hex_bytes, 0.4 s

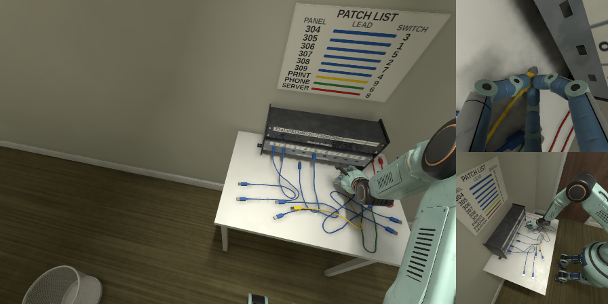R 502 730 444, 21 70 68, 93 -36 8, 7, tips 0 -11 146, 8 5 144, -10 8 147. Base. Camera 758, 0 79 62, 100 0 0

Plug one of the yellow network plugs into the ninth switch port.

800800800800800800FFF8008008008008008007F580080E800800800
